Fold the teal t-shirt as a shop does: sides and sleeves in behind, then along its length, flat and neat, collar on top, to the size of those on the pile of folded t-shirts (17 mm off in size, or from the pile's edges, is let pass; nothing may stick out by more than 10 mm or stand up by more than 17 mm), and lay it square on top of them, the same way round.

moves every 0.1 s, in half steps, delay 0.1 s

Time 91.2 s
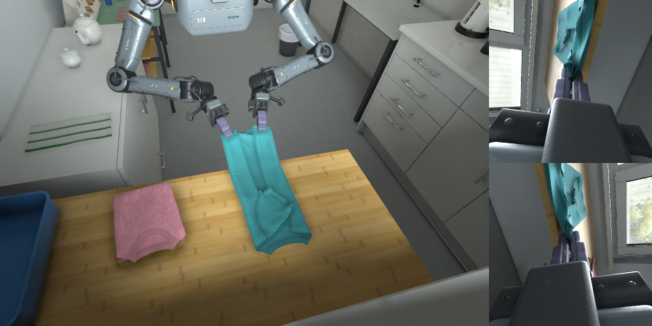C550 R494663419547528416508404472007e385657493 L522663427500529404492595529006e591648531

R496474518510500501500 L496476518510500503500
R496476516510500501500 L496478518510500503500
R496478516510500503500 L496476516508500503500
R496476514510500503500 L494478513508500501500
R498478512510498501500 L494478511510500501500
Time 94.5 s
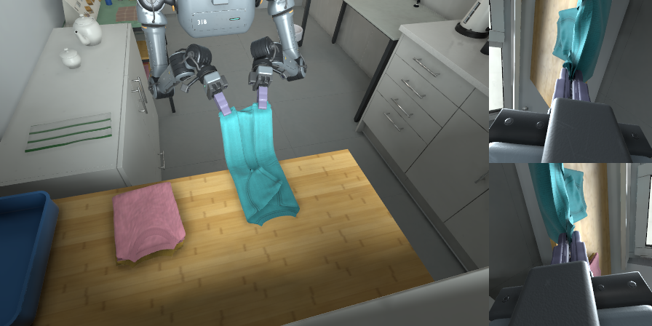C550 R493643421544552427514415449006e419674503 L522643429498551414486585551006e569668533

B552500501
R500502502 B545500501
B533499500
B518499500
hold
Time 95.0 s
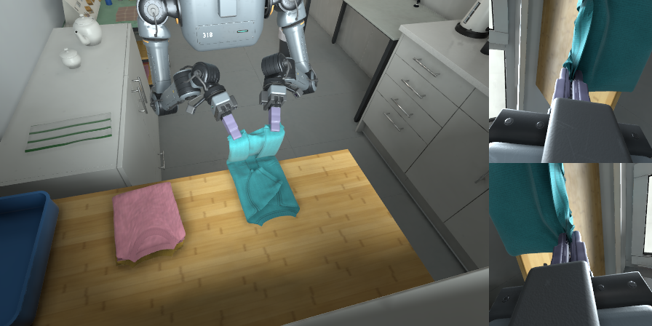C550 R501642395544551427514415449006e426674478 L529642402498551414486585551006e575668508

hold
hold
hold
hold
hold
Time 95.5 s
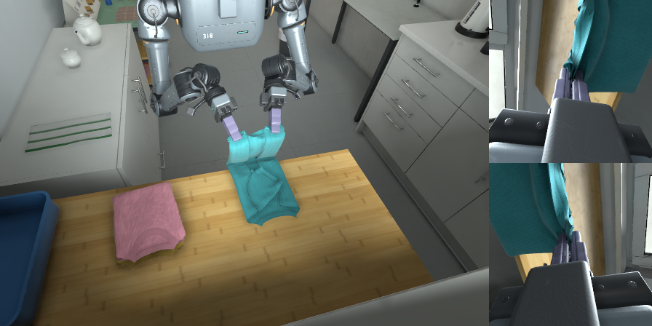C550 R500643395544552427514415449006e426674477 L529643402498551414486585551006e576668507

hold
hold
hold
hold
hold
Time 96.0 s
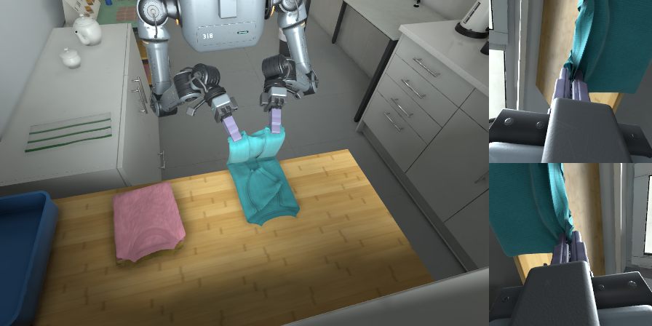C550 R500643394544552427514415449006e426674477 L529643402498551414486585551006e576668507

Re495502507
hold
hold
Re491502505
hold
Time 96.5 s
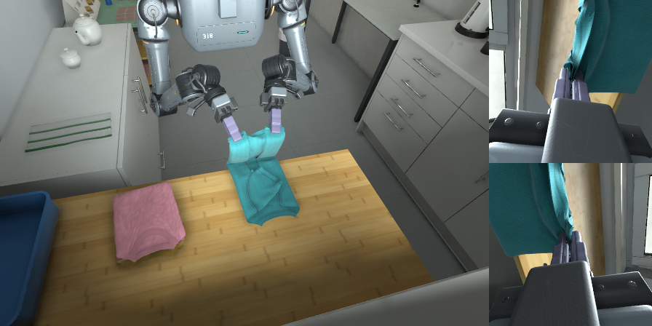C550 R501643395544552427514415449006e425674478 L529643402498551414486585551006e576668507

hold
hold
hold
R501500492504500501500e525500497 L501500492504500501500
R502504486508500501500e544502500 L502502486508500501500
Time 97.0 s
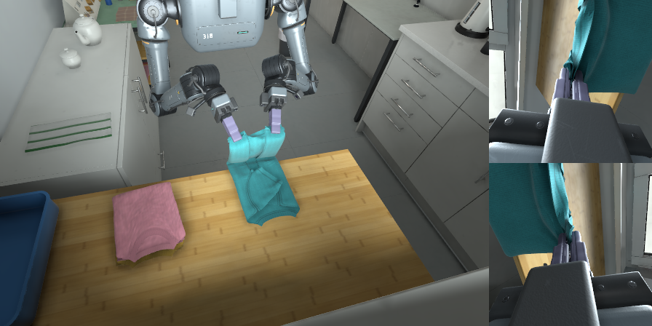C550 R500643394544552427514415449006e424674479 L529643402498551414486585551006e575668507

R501504482510500503500e550500501 L502504484510500503500
R502506484512498504500e549498497 L504506484512500504500
R504510486514498504500e546494490 L504506484512500504500
R505510482514500504500 L505506482512498504500
R501508478514502504500 L503508478514498502500
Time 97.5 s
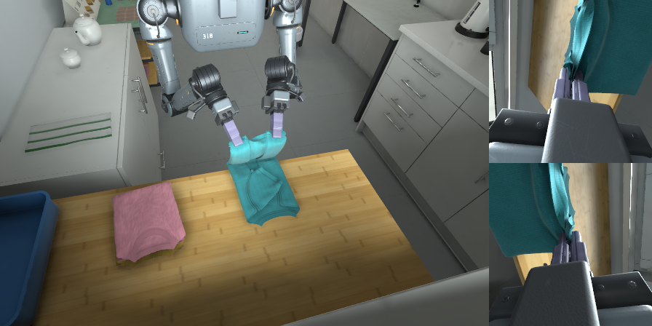C550 R501644390544559432516421441006e437674479 L530644398496559419484579559006e556672505

R503508478516502504500 L503508478514500502500
R505510479516500504500 L505510479516500504500
R505512479516500504500 L505512479518500505500
R505514479518500505500 L505512477518500505500
R505514477518500505500 L505514477516500504500
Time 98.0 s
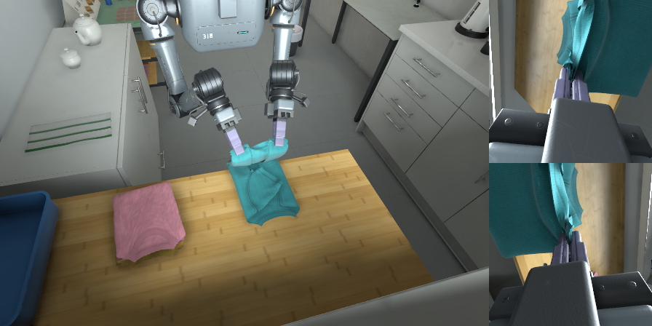C550 R502647384541570441519430431006e446671473 L531647392494570429481569570006e543669497

R505516477518500505500 L505518477518500505500
R507520477518500505500 L507520477518500505500
R506524475520500505500 L507522477518500505500e496480469
R505524477520500505500 L507524477520498505500e503480468
R507524477520500505500 L508526475520498505500e499478467
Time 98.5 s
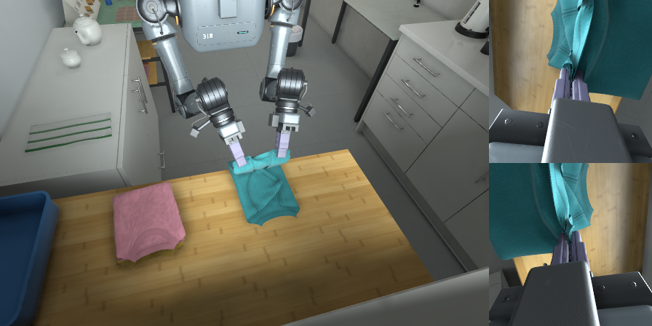C550 R504652378537581454522444420006e454665466 L533652386490580441479556580006e537664489

R507526477520500505500 L505526477520500505500e495476467
R505524477518500505500 L505522477518500505500
R505522477517500507500 L507522477518500505500
R505520477515500506500 L507520477518500505500
R505518477516502504500 L505518477516500504500
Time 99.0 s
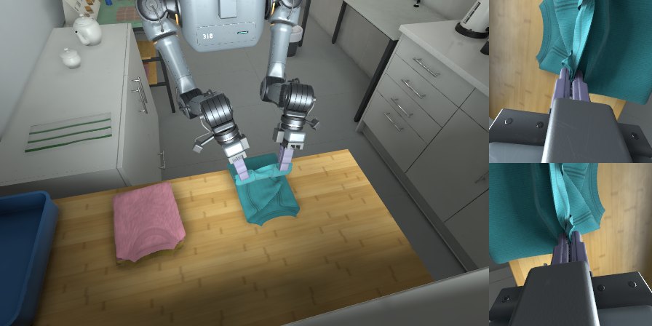C550 R506659371533589469524461411006e459659459 L535659379487589457476540589006e536657480

R505518479514502504500 L505518479514500504500
R507518481514500504500 L507518481512500504500
R507516481512500502500 L507516483512500502500
R505512480510500501500 L505514482512500502500
R503512482510500503500 L505512482510500503500
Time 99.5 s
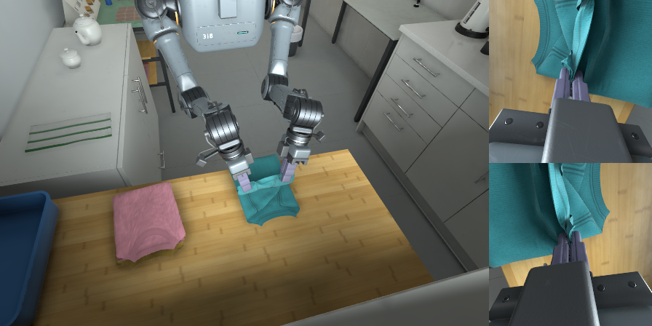C550 R508664365530594481525473407006e463652452 L536664373483594469475527593006e537650472

R502512484510500503500 L504512484510500503500
R504512486510500503500 L504512486510500501500
R504510488508500501500 L504510486508500501500
R504510488508500501500 L504508488508500503500
R503508490508500503500 L503508490506500503500
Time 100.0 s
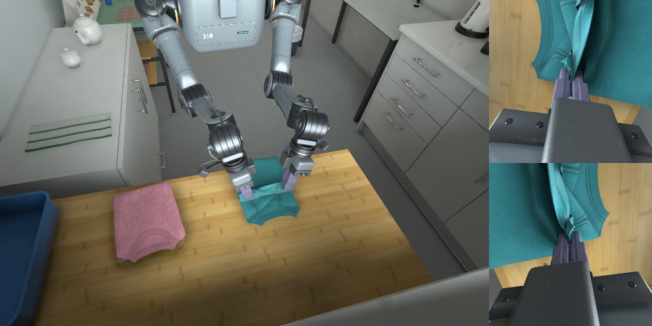C550 R508667361528596490525483405006e465646446 L537667369481596478475517595006e539643466

R501504494
L500502498
hold
R500502500
R500500498500500500490 L500500500502500500500
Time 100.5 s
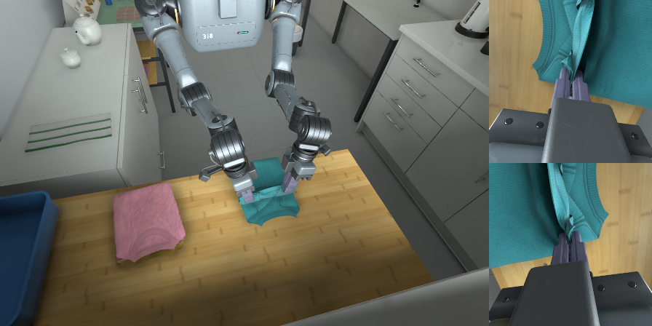C550 R509668360526596493525486404006e465643444 L538668367480596480475514596006e539641465

hold
hold
hold
hold
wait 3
R502502498 L501500496
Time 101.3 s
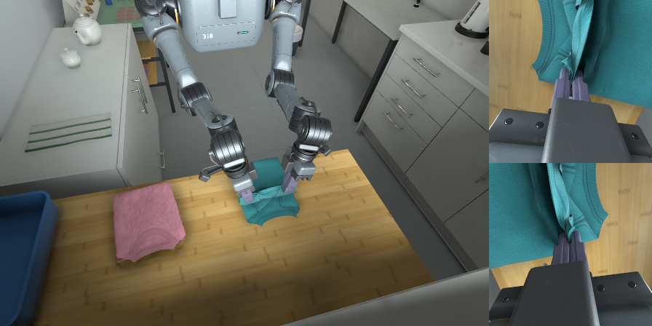C550 R509668359527596493525486404005e465643444 L538668367480596481475514596006e539641464

R503504494502500500500 L503502492502500500500
R503504490504500501500 L503504490
R504504486 L504506488502500500500
R504506486504500501500 L506508487504500501500
R504508486 L506508485504500501500
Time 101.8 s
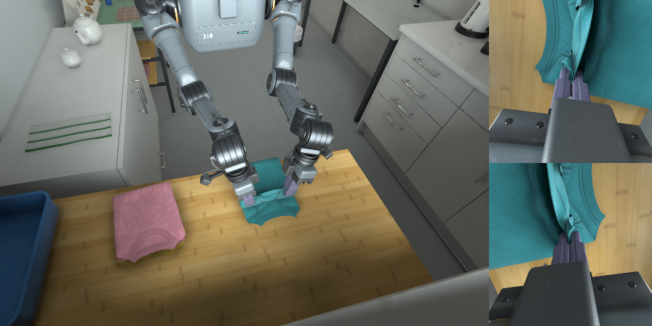C550 R510670357526596495525488404005e466640442 L538670365480596483475512596006e540638463

R504506484504500501500 L506508485504500501500
R504508484504500501500 L504508484504500501500
R504506486504500501500 L504506486504500503500
R504506488 L504506488
R503506490502500502500 L503506490502500500500
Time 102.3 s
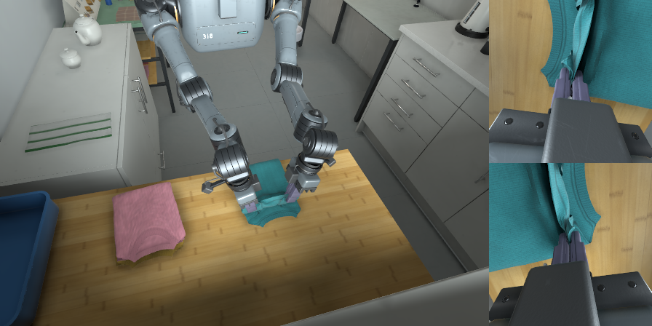C550 R511671353526597498526492404005e466634438 L540672361478597486475508596006e543631458

R503504492 L503504494
R501502496502500500500
R500500500 L500500498
hold
hold
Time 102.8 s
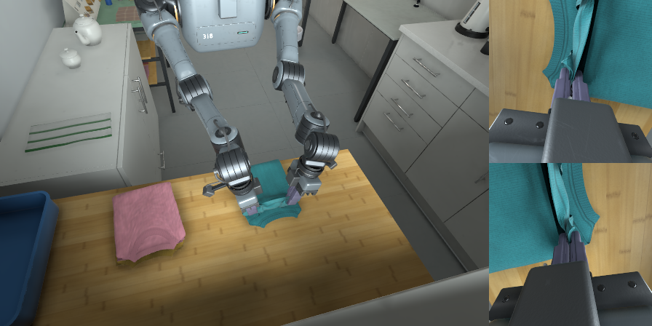C550 R511672352525597500526493404005e466631436 L540672360478597487475507596006e544628457

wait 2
L502498500
R502498500
R504496501 L504496501
R504496501500500500521 L504496501502500500520
R502498500
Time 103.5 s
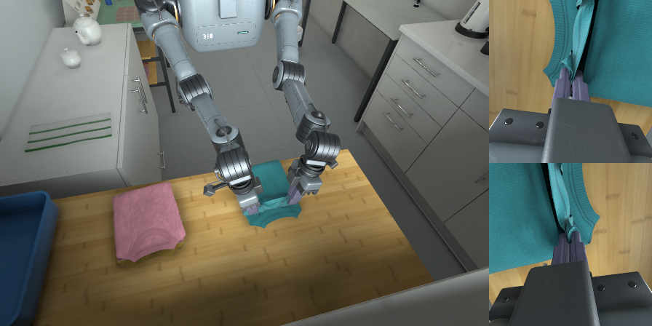C550 R512672352525597500526493404005e467630436 L541672360478597487475507596006e544628457

hold
hold
hold
hold
hold
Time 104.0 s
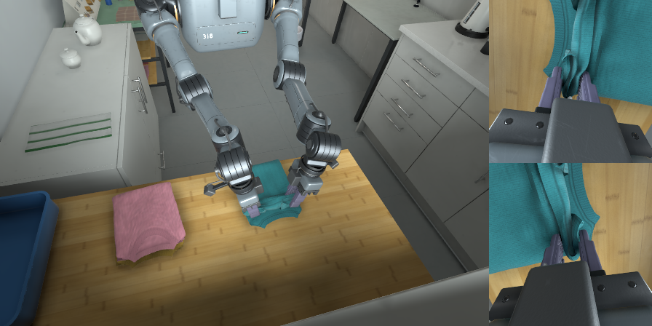C550 R512672352525597500526493404026e467630436 L541672360478597488475507596026e545627456

hold
R500502500 L500502500
R501502496498500500500 L500502498498500500500
R503502492496500499500 L501502494496500499500
R503502492496500499500 L501502490494500499500
R503502492496500497500 L503502490
R501504492496500497500 L503502492496500497500
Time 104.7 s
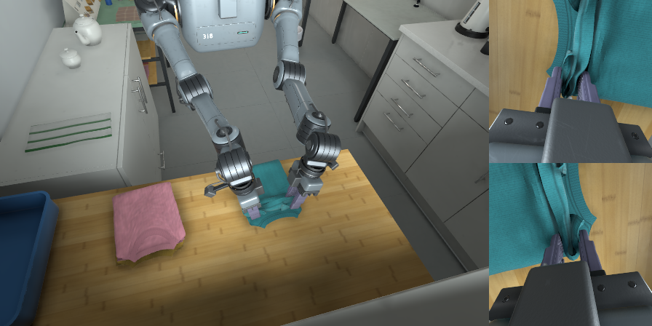C550 R512672351526597497526490404026e467630436 L541672358479596485475510596026e545628457

R501504492496500499500 L503502492494500497500
R501502492494500499500 L501504492494500499500
R503500490494500499500 L501502490496500499500
R504502488494500499500 L504500488496500499500
R504500484494500497500 L504498484494498499500
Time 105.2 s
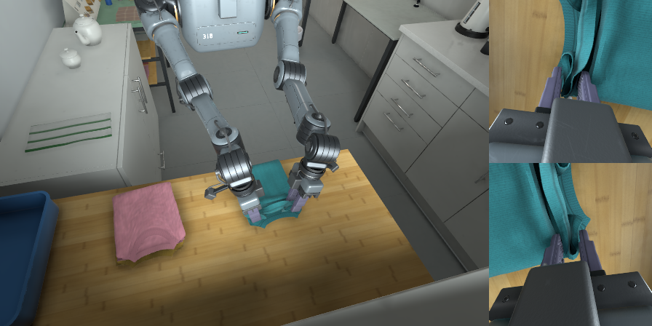C550 R513673348527596493526486404026e467630436 L542673356480596481475514596026e545627457

R504500486494500497500 L504502486494500497500
R504500486494500499500 L504502486492500497500
R504500486492500499500 L504500486492500499500
R504498484492500497500 L504498484492500499500
R505498482492500497500 L507498483492500497500
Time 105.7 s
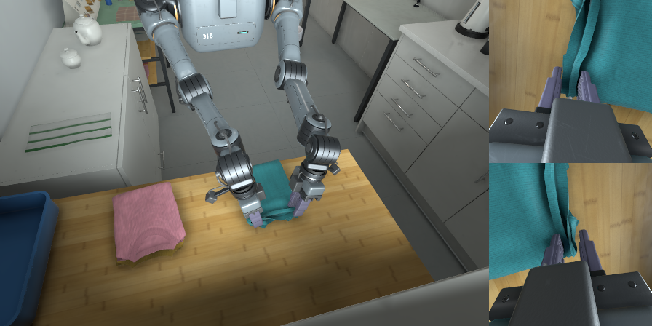C550 R514673344529595487525479405026e467629436 L543673352482595475475520595026e546627456

R505498480490500499500 L505498480490500497500
R505498482490500499500 L505496482490500499500
R504496486492500497500 L504496486492500499500
R501494492494500497500 L503496492494500499500
R501490496496500499500 L501492496496500499500
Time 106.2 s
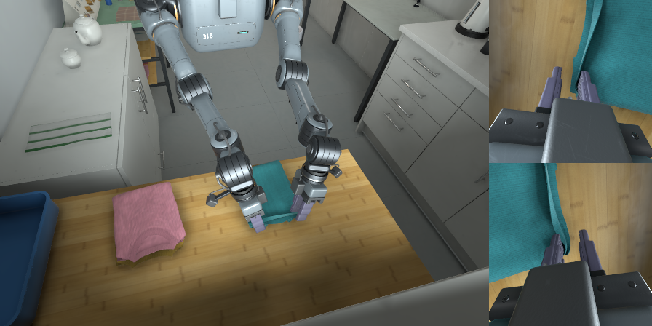C550 R515672340531593480525472407026e467629435 L544672348484593467475528593026e546626456

R500488500498500500500 L498488500
R500484500498500500500 L500482500498500500500
R500480500 L500478500
R500478502 L500478502
R500476502 L500478502
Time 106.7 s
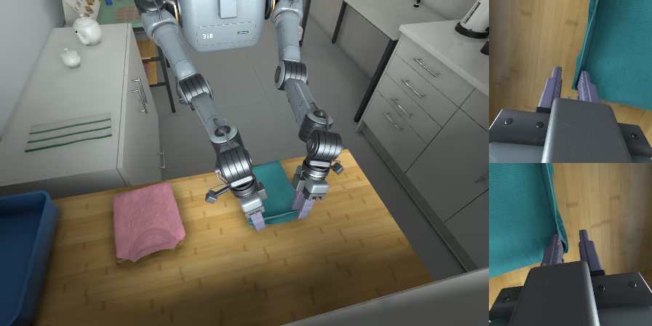C550 R515668340531593478525470408026e467630436 L544668348484592465475530592026e546627456

R500476502498500500500 L500478502
R500478502 L500476502498500498500
R500480502 L499480504
R500488502 L498490502
hold
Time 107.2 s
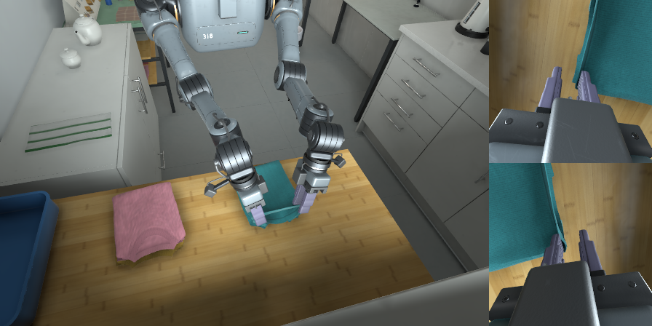C550 R515662340531592477525469408026e467629436 L544662348485592465476531592026e545628457

hold
hold
hold
hold
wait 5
R501498508502508500503 L500496516498500500500
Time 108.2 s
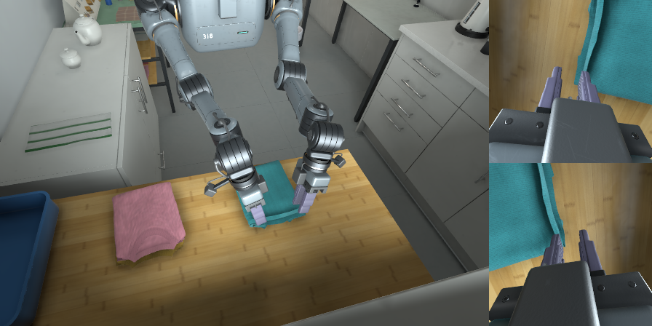C550 R515662341531592477525469408026e467629436 L544662348485592465476531592026e545627457

R504498517506514501506 L498492530494500499503
R505502523508516501500 L497494538492502499500
R503502521508518501509 L497494538494502499505
R503498519506518501500 L497492538494500499500
R503498519506518501504 L495492536492500499507
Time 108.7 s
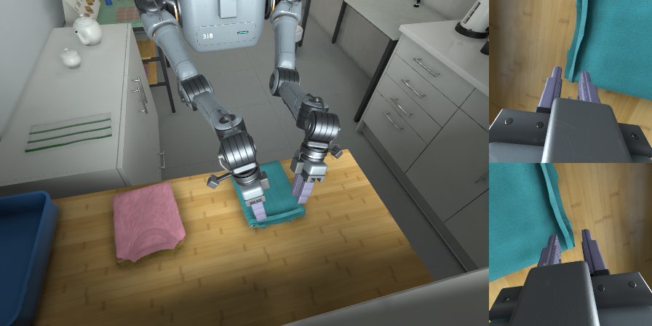C550 R516662345528594478513474404035e468632438 L544660356485591461477536590026e542639463

R503502523508518501500 L495494538492502497500
R503500523510520501504 L496494540494502497500
R503498521510520501500 L496494540492502499500
R505500521508520501504 L496494542492502499505
R505502523508522501500 L494496544492502499500
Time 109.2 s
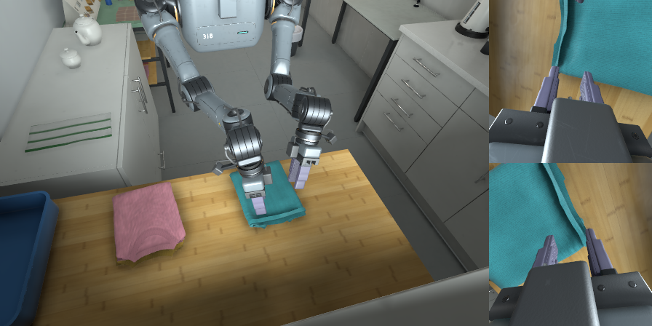C550 R517661350523595481496481402043e468634439 L542658366486588454478543588033e539650472

R503502523510522503500 L494496542492502497500
R502500512 L497498524
R502498502502504500500 L499500506498500500500e507506507
Le510502501
hold
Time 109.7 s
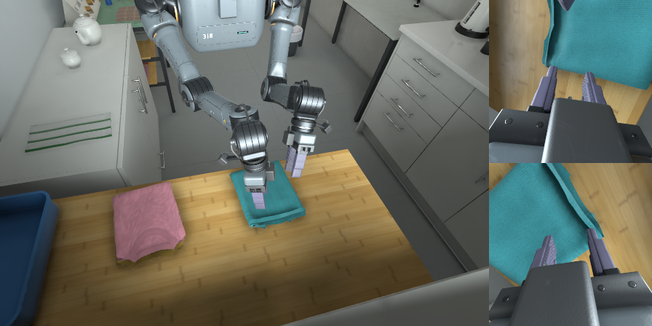C550 R518661355519597483482486403047e468634440 L541657375487585449480548585038e538657479

R500502502
R499500504502502500505 L499500506500500500503e510502499
R502500512504512501500 L497498524496502499500
R503500519508522501510 L492496539490502497505
R505502525512526502500e505490497 L491498547486500496500
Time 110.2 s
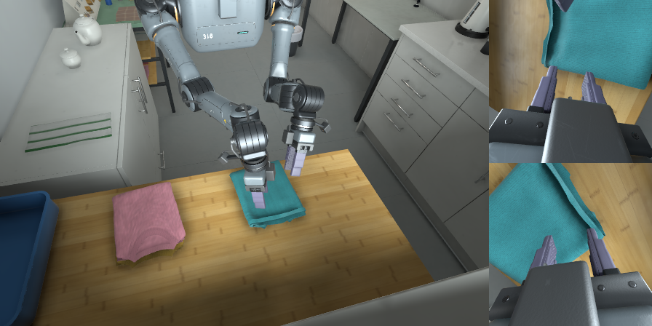C550 R518661355518597484478488403047e468635440 L541657377487584448481549585038e539659481

R505500525512528502505e505488497 L491500547484500496504
R505500523512528502500e505490497 L492500543480500495500
R503500521512528504506 L490500543479500495503
R505500521510528503500 L490500545476500497500
R505500519508530503504 L491500545477500495504
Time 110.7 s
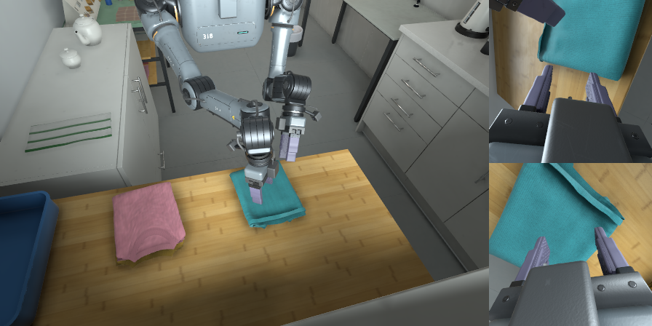C550 R519662362513599490453497412068e469632439 L538657389490575435483564575050e540669497

R503504519508530503500 L489502547477502495500
R504502515506526503500 L490502539479502495500
R503502508e505488497 L493502521488500498500
Re509482495
R503498496500500500500e509480495
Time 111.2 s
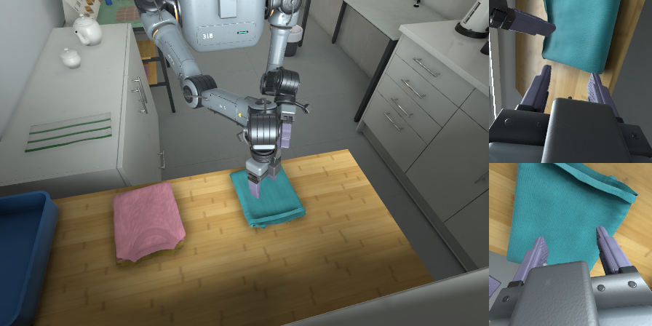C550 R520662367509599493434501425072e470630439 L536657400493562422486577562054e539676516

R500498500500502500505e509480495 L500500500498500500503
R501502508502512500500 L495504518490500499500
R502506514504522503500 L493506533482500495500e485508564
R502506512504516503500e508486499 L494504527486500496500e489506551
Re512482500 L499500510
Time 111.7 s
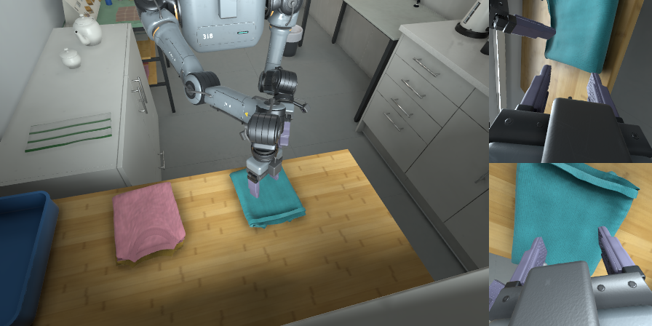C550 R520662368507600494428501431077e472627438 L535657403494556417488582556056e537677523

R503498496500502500504e512480500 L500498498498500500503
R502502502502512502500e516478500 L498502512490500499500
R502508514503522505500e520474503 L494506529482500495500
R502508514504516503500e520472503 L494504527486500496500
Re516476502
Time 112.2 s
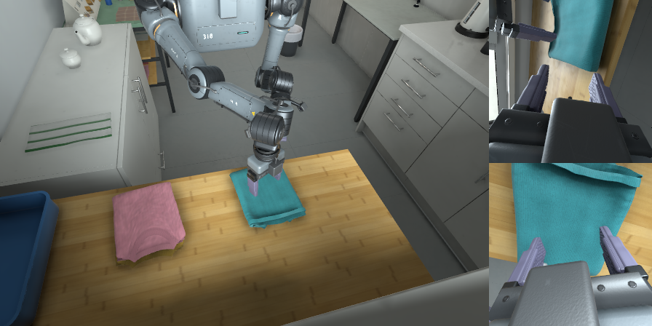C550 R521664369505600495420501440081e476621438 L534658407495548413489587548060e534677533

R501498496500502500505e514480502 L500498498498500500504
R500500500502510502500e510488503 L497504510492500499500
R502510512504520503504 L490514529484500498503
R502514516504526503500 L486520538480500495500
R503512510503528505504 L484522538479500495503
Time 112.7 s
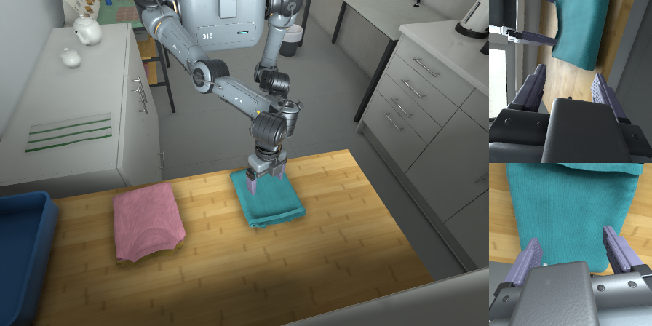C550 R521664371504600496415501448090e480616439 L533659411496541409491591541067e534676543

R502508502503526505500e515480506 L484524530479500495500
R502508502504524503500 L484528528480500495503
R501510504504516503500 L484530524482500497500
R500512502502508500500 L487530522482500497500
R500512500 L490526517482500495500
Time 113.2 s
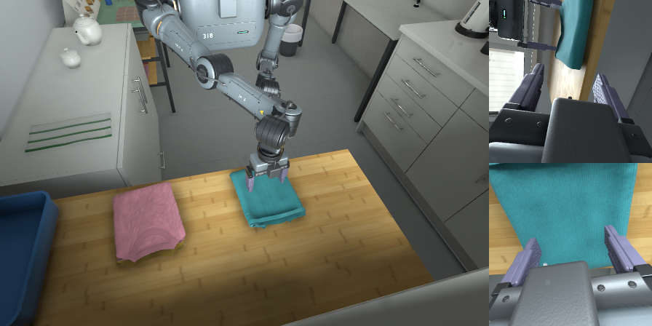C550 R522668373500600500405500469094e482613440 L529666420497523403495597523073e537672562

R500512500 L492522511484500496503
R500512500500500500500 L493520509488500498500
R500512498 L493520507490500499500
R500512498 L495520505490500497500
R500514500e496516501 L495520505492500497500
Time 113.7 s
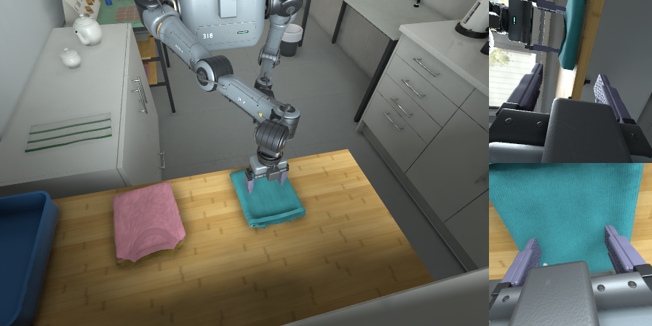C550 R522671372500600500405500470094e482615441 L526673424498510401498599510076e540670568

R500514502e493522503 L495518505492500499500
R500514500e493520503 L497518506492500499500
R500512498 L497518504492500499500
R500514500 L498516500492500499500
R500508500 L498510500
